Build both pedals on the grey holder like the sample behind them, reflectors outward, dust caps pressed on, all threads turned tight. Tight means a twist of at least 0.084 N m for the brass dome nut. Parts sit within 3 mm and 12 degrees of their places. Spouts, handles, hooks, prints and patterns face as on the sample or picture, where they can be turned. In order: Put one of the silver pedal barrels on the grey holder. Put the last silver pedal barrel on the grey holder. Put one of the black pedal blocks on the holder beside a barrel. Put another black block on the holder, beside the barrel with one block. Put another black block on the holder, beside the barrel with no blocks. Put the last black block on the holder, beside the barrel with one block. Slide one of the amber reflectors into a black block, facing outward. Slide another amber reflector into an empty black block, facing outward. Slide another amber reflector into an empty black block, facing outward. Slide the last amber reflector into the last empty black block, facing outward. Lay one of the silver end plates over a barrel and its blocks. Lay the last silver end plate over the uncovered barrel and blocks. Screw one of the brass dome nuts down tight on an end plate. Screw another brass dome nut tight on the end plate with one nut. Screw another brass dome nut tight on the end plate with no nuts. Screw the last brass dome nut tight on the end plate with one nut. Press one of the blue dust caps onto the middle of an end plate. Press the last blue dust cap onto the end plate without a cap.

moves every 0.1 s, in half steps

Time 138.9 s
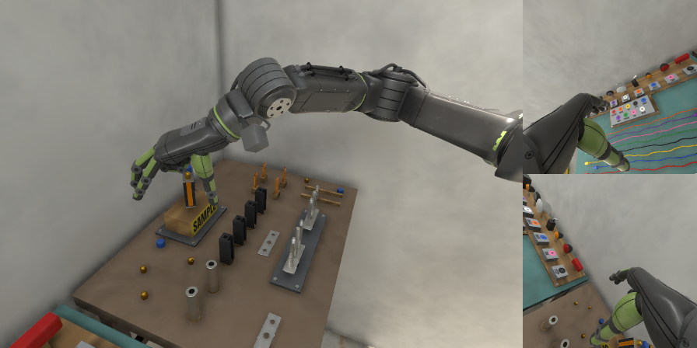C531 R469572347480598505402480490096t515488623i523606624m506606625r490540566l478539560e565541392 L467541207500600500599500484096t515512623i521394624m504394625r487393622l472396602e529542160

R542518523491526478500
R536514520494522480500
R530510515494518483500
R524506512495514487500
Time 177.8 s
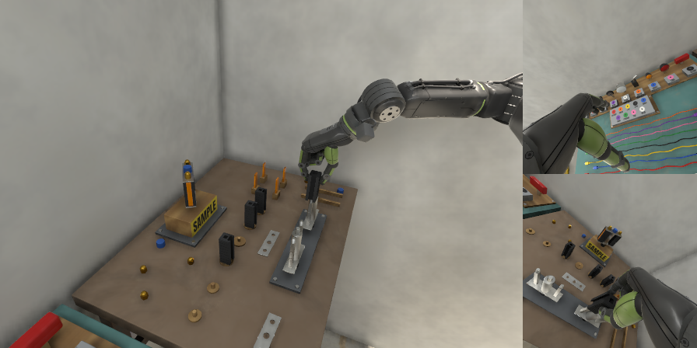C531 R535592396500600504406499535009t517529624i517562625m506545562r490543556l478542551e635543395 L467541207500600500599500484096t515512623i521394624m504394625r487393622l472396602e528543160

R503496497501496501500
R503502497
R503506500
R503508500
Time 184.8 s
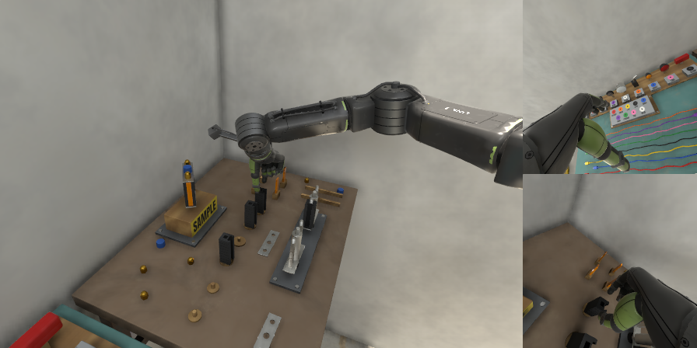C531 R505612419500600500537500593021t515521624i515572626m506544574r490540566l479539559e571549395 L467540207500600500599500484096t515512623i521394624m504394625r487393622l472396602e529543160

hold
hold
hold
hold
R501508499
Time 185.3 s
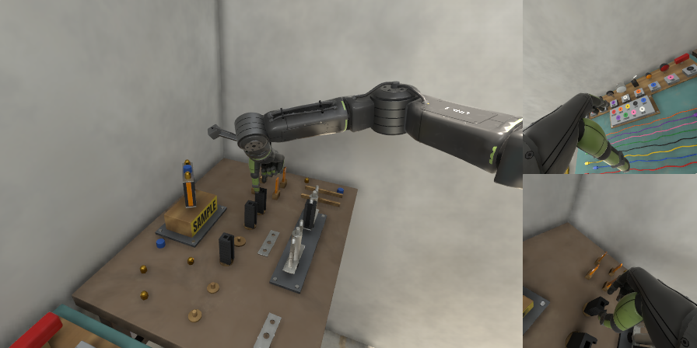C531 R504612419500600500537500593021t515521624i515572626m506544574r490540566l479539559e571549395 L467541207500600500599500484096t515512623i521394624m504394625r487393622l472396602e529543160

R501520499
R501528499
R501530499
R503524500
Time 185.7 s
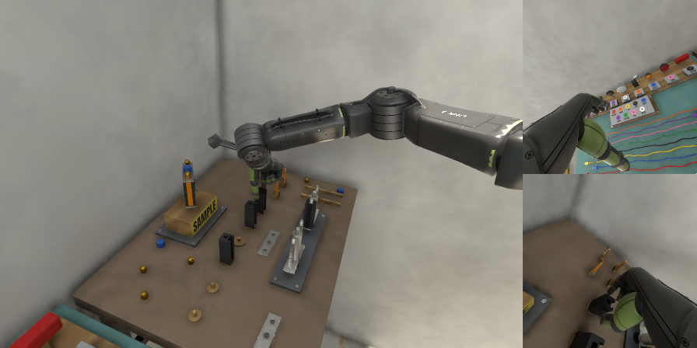C531 R504619419500600500537500593021t515521624i515572626m506544574r490540566l479539559e570551394 L467541207500600500599500484096t515512623i521394624m504394625r487393622l472396602e529543160

R503516500
R501506499
hold
hold
Rt500505500i500494500
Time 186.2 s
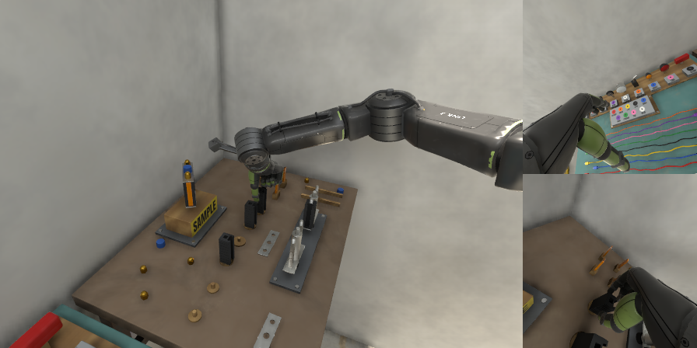C531 R504620419500600500537500593021t515521624i515572626m506544574r490540566l479539559e570552394 L467541207500600500599500484096t515512623i521394624m504394625r487393622l472396602e529543160

hold
Rt500505500i500494500
Rt500504500i500494500
Rt500504500i500494500
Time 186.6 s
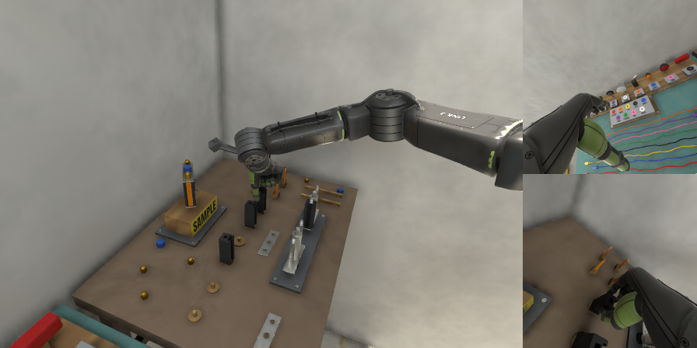C531 R504620419500600500537500593012t515527624i515564626m506544574r490540566l479539559e570552394 L467541207500600500599500484096t515512623i521394624m504394625r487393622l472396602e529543160

Rt500504500i501493500
Rt500504499i501494498
Rt501511497i502487496m500500498r500501498l500500498
Rt502519494i503481493m500500497r500500497
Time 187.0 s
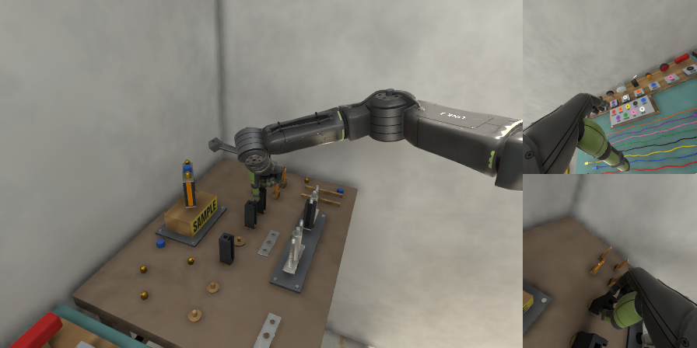C531 R504620419500600500537500593010t515527625i516562626m506544574r490540566l479540559e570552394 L467541207500600500599500484096t515512623i521394624m504394625r487393622l472396602e529543160

Rt502521493i503481492m500500497r500500497l500500497
R501490499t502522493i503480492m500500497r500500497
R503476497m500500497r500500497l501501498
R503462497500492500500t502521494m500500497r500500497l501501498
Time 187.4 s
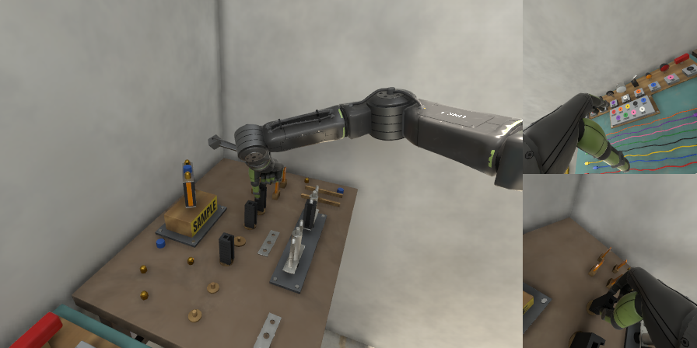C531 R504617419500600500537500593009t515529624i515562625m507544569r490540561l479540555e570552394 L467541207500600500599500484096t515512623i521394624m504394625r487393622l472396602e529543160

R504454498500478500500m500500497r500500497l500501498
R507452498500466500500e534474516
R510452498500462500500m500500497r500501497l500500498
R513454495499462501500
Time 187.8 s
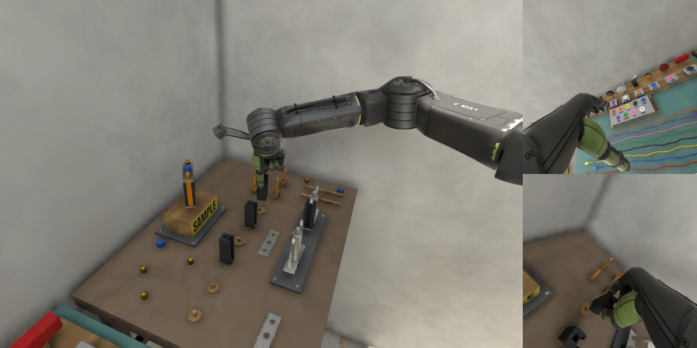C531 R506607419500600500513500599009t515529624i515562625m507544566r491541558l479541553e578547398 L467541207500600500599500484096t515512623i521394624m504394625r487393622l472396602e529543160

R515456495499462501500m500500497l500501498
R520458494500462500500r499501499
R522458494500462500500
R527460492500462500500m500501499r499501499l500500499
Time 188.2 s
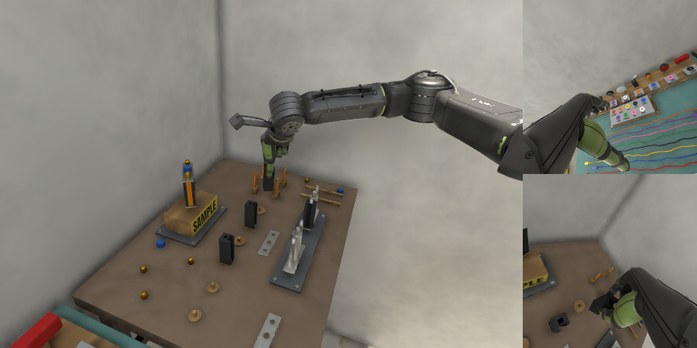C531 R510599418500600500484500599009t515529624i515562625m507544564r490542557l478542552e590545401 L467541207500600500599500484096t515512623i521394624m504394625r487393622l472396602e529543160

R531462491500462500500
R532466489500462500500
R534468491500462500500
R535470489500462500500
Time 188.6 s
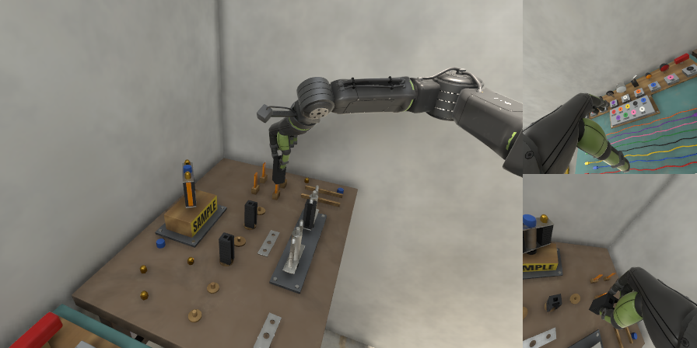C531 R517592416500600501457499590010t515529624i515562625m507545563r490542556l478542551e603544402 L467541207500600500599500484096t515512623i521394624m504394625r487393622l472396602e529543160

R538472489500462500500
R539476488499462501500
R542478488499462501500
R542480488500462500500
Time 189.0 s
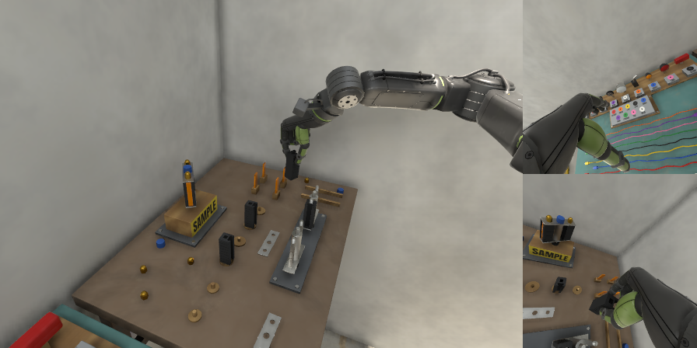C531 R524588414499600500436499577010t515529624i515562625m507545563r490542556l478542551e618544401 L467541207500600500599500484096t515512623i521394624m504394625r487393622l472396602e528543160

R542484488500462500500
R543488486500462500500
R545490487500462500500e556512479
R545494487500462500500
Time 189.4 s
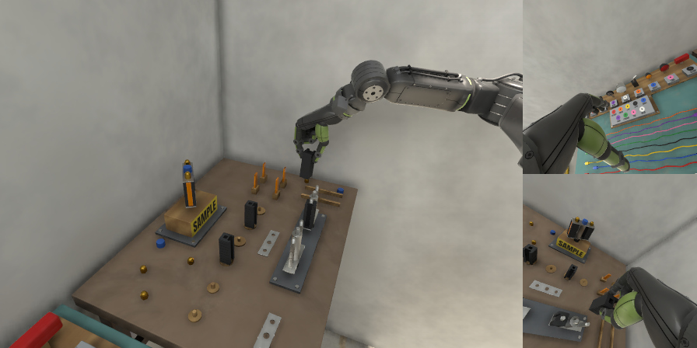C531 R534586411499600501415499553010t515529624i515562625m507545563r490542556l478542551e631545397 L467541207500600500599500484096t515512623i521394624m504394625r487393622l472396602e528543160

R545500487500462500500
R538508489500470500500
R525518491
R513518495499496499500
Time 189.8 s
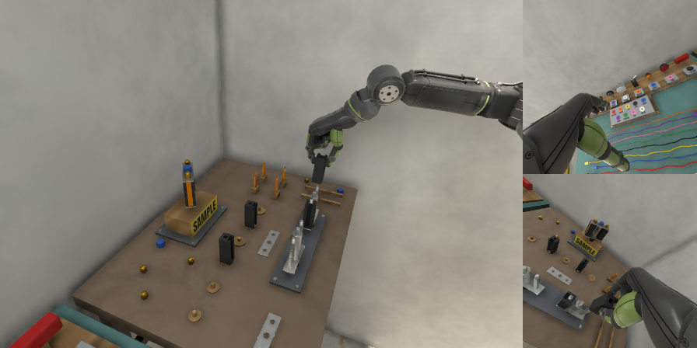C531 R541589410499600500407499538010t515529624i515562625m507545563r490542556l478542551e639546393 L467540207500600500599500484096t515512623i521394624m504394625r487393622l472396602e528543160

hold
R501500499500500500500
hold
hold
hold
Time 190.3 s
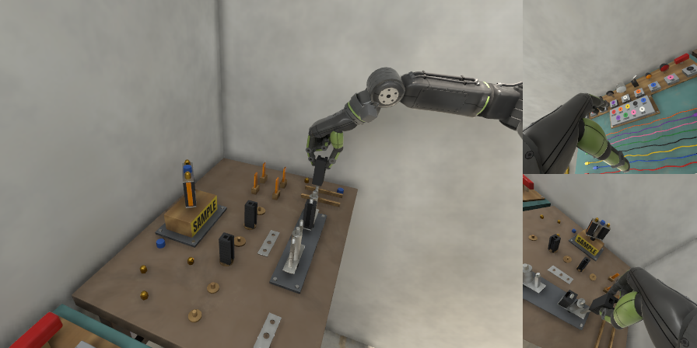C531 R541589410499600500407499537010t515529624i515562625m507545563r490542556l478542551e640546393 L467541207500600500599500484096t515512623i521394624m504394625r487393622l472396602e528543160

R501500499
R500504500500502497500
R500508500
R500508500
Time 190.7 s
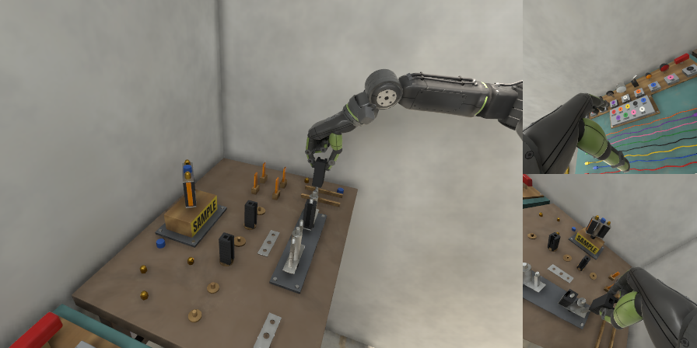C531 R541591410501600500408501538010t515529624i515562625m507545563r490542556l478542551e639546393 L467541207500600500599500484096t515512623i521394624m504394625r487393622l472396602e528543160

R501508499499500499500
R501508499
R501508499500500500500
R501510499
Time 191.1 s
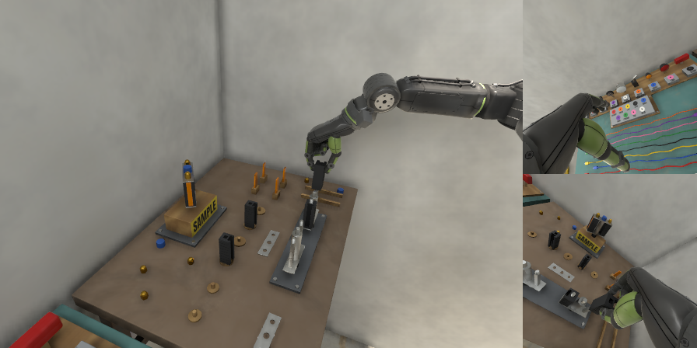C531 R541593410501600499408501538010t515529624i515562625m507545563r490542556l478542551e639546393 L467541207500600500599500484096t515512623i521394624m504394625r487393622l472396602e528543160

R503510497
R503508497
R501508499
R501508499
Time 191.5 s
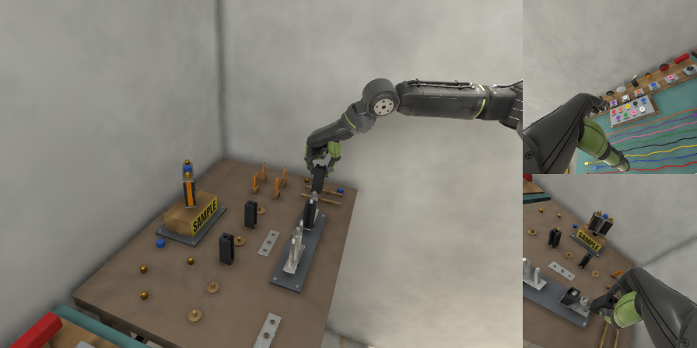C531 R541596410501600499408501538010t515529624i515562625m507545563r490542556l478542551e639545393 L467541207500600500599500484096t515512623i521394624m504394625r487393622l472396602e528543160

R501506499
R501502499
hold
hold
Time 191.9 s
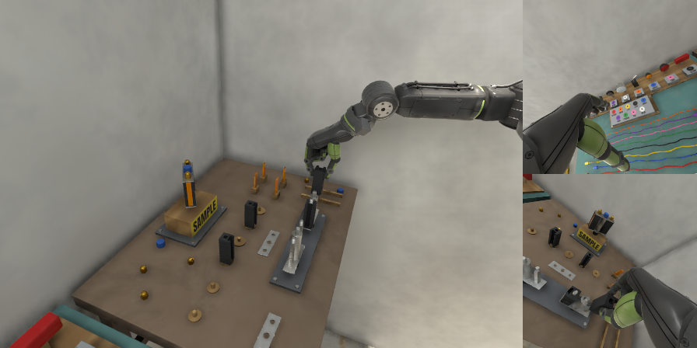C531 R541597410501600499408501538010t515529624i515562625m507545563r490542556l478542551e639545393 L467541207500600500599500484096t515512623i521394624m504394625r487393622l472396602e528543160

R501510499
R501526499
R501538499e497506500
R500546497
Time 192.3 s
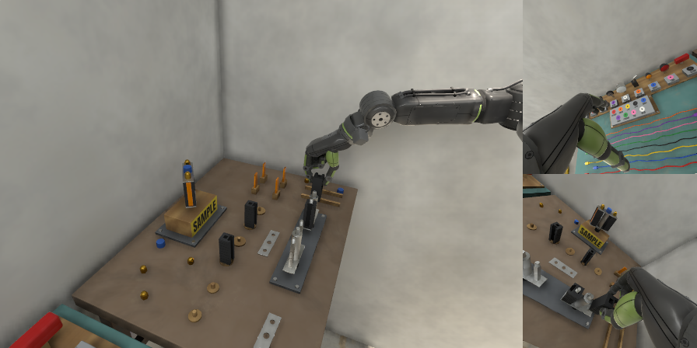C531 R541602410501600499408502538010t515529624i515562625m507545563r490542556l478542551e639546394 L467540207500600500599500484096t515512623i521394624m504394625r487393622l472396602e528543160

R500546497
R501542499
R501532499
R501522499
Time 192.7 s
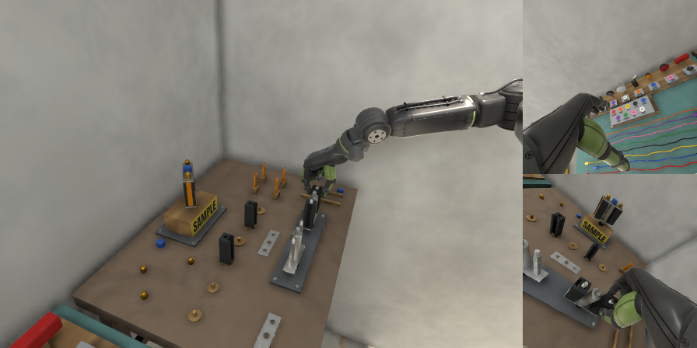C531 R540612410501600499408502538010t515529624i515562625m507545563r490542556l478542551e637546394 L467541207500600500599500484096t515512623i521394624m504394625r487393622l472396602e528543160

R501510499
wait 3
Rt501511497i502490497
Rt500501500i500500501
Rt500498500i500502500
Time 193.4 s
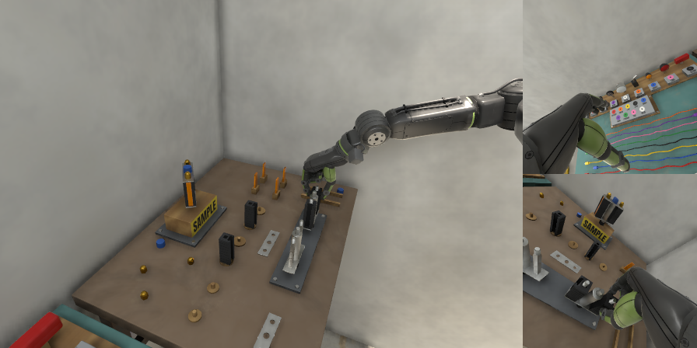C531 R540613410501600499408501538011t515528625i516563626m507545563r490542556l478542551e637545395 L467541207500600500599500484096t515512623i521394624m504394625r487393622l472396602e528543160

Rt500496500i499504500
Rt500492500i500509499m500500502r500499502l500499501
Ri500509500m500500504r501497503l501497503
Rt500497500i500505500m500498507r500499506l501498505
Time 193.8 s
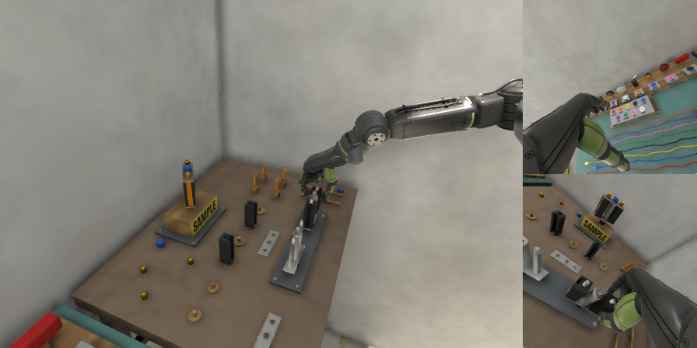C531 R540613410501600499408501538023t515520625i515572626m507545566r490540559l478539553e636545395 L467541207500600500599500484096t515512623i521394624m504394625r487393622l472396602e528543160

Rm499498508r500500504
Rt500501500m499500506r500499503l500500502
Rm500500504r500500502l500500502
Rr500500502
Rm500500501r500500502
